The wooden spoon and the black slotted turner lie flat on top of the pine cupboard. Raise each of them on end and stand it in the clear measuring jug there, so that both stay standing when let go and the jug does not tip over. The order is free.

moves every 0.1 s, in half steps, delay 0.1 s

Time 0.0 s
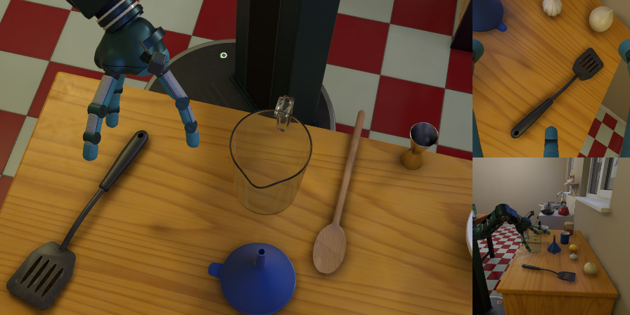C563 R467738377497572431400501505148t500416653i573542653m427542653e477730468

hold
R499506503502502499500t500506500i495497500m505497500
R496514506506506498500t500512500i490494500m510494500
R491526511509510495500t500511500i490494500m510494500
R487536517511514494500t500509500i491495500m509495500
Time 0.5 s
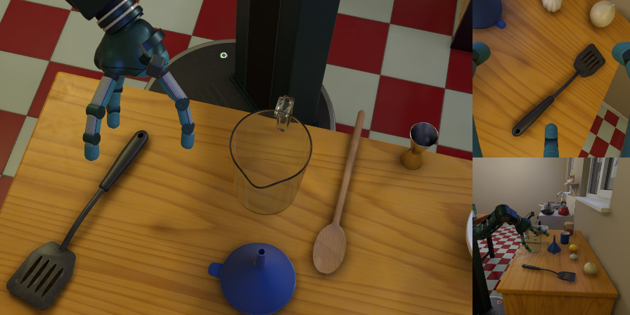C563 R466739378496574433400502508134t500425653i565538653m435538653e477731468

R485540520513516494500t500506500i491495500m509495500
R485540520513516494500t500505500i491495500m509495500
R485540518513516494500t500505500i491495500m509495500
R487540517515516493500t500507500i491495500m509495500
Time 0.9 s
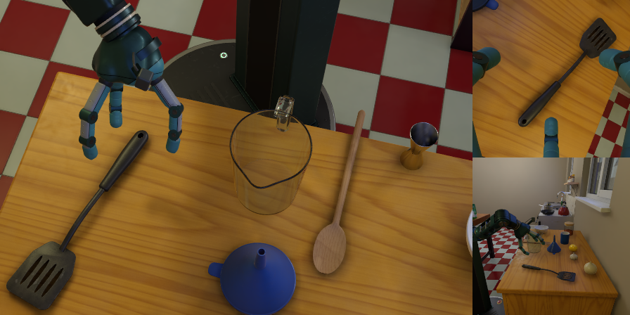C563 R463748382492580440402505520112t500433653i554531653m446531653e479731471

R489540516515516493500t500508500i491495500m509495500
R488538514515514493500t500508500i490494500m510494500
R488536514516514493500t500508500i490494500m510494500
R488534514516514493500t500508500i490494500m510494500
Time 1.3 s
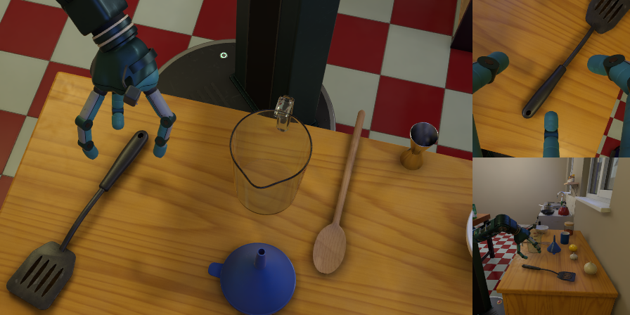C563 R460756385491586450405508531089t500442653i544525653m456525653e479732473

R489534512517512494500t500508500i489494500m511494500
R493534511517512494500t500509500i495497500m505497500
R494532508517512494500t500512500i495497500m505497500
R496530508519512494500t500512500
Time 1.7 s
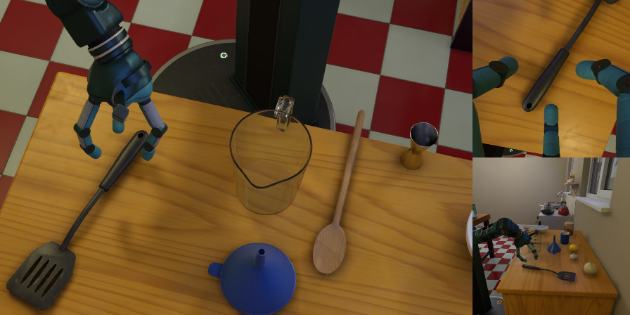C563 R458764388491592462409507540066t500453653i534519653m466519653e479732472

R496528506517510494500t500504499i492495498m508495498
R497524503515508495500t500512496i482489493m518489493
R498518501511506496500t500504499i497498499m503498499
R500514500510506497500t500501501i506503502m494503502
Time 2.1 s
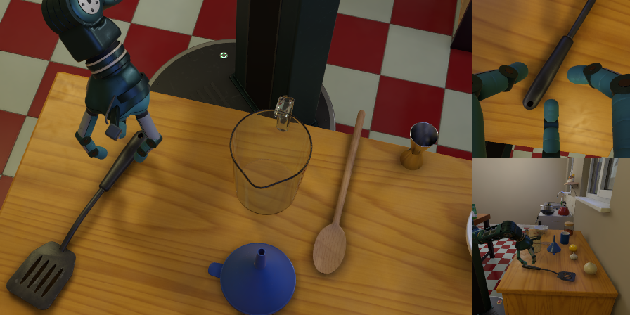C563 R457769389492596472412506547047t500463652i525514651m475514651e477731469

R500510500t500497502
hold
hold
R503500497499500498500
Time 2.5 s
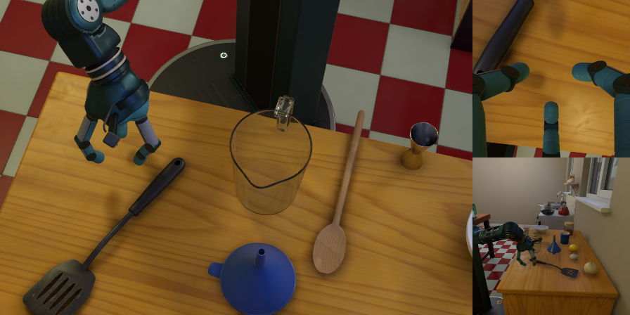C563 R457771389492597477413505549054t500464652i530517653m470517653e477730468

R517500486501504496500
R533502472501510496500
R541504465501512496500
R543504465500512494500
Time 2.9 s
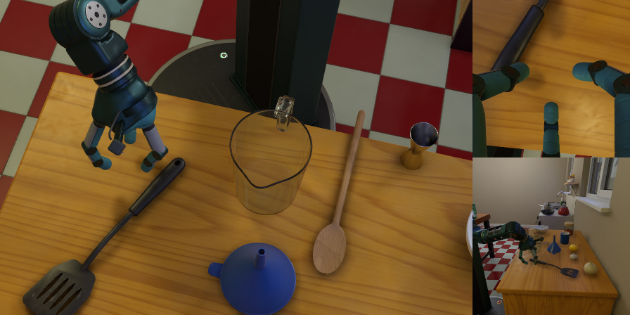C563 R462772386494597477416507553054t500464653i531518653m469518653e478730467

R543502465500512494500
R540504468502512493500
R524514477513508494500
R509524489523504494500
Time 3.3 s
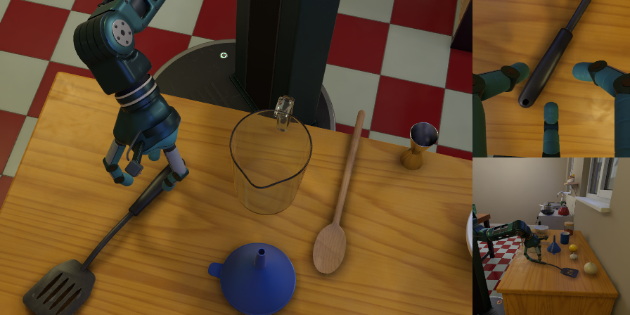C563 R470773379496598480421510560054t500464653i531518653m469518653e479729463

R500528494528500495500
R499528496523500494500
R499524498516500497500
R500518500508500499500
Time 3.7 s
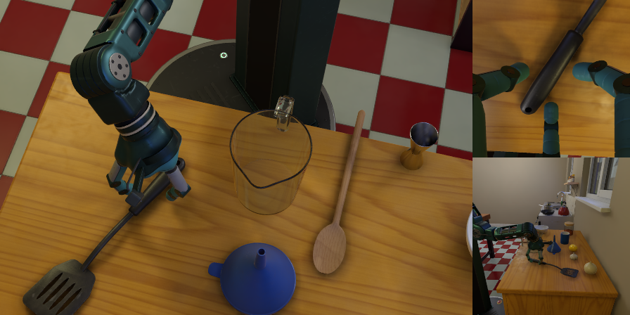C563 R471779378500600498421501562054t500464653i531518653m469518653e477726454

R501510502
hold
hold
Rt500503500i497498500m503499500
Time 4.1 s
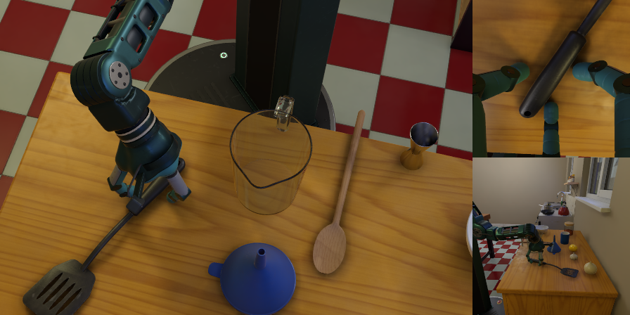C563 R471780378500600500421500562054t500464653i531518653m470517653e477725452

Rt500508500i492496500m507496500
Rt500512500i489494500m511494500
Rt500512500i489494500m511494500
Rt500502499i497498499m503498499
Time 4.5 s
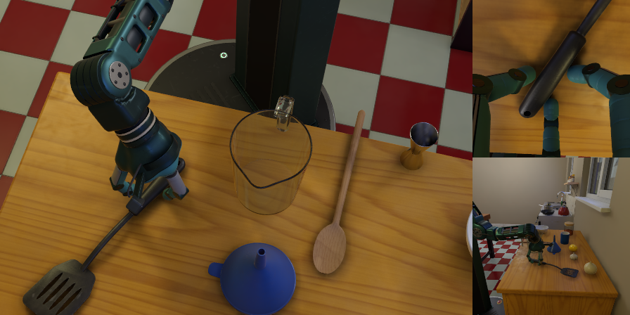C563 R471780378500600500421500562041t500472653i525514653m475515653e477725452

Rt500506497i492495496m509495496
Rt500513494i486492492m516491491
Rt500517493i483490491m519489490
Ri486492493m515491492
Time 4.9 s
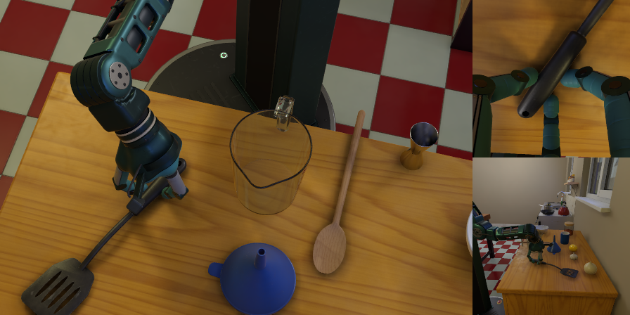C563 R471780378500600500421500562026t500475652i517510650m482510650e477725452

Rm512492494
Ri489493495m511492495
Ri490493495m510492495
R500500500i490492495m510492495
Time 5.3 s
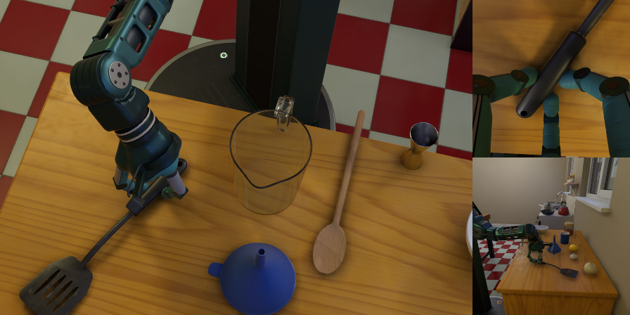C563 R471780378500600500421500562024t500475652i515509650m484509650e477725452

R500492500i490492494m509491494
R499484498t500518492i491491494m509491494
R499472498i491491494m509491494
R500464500i491491494m508491495
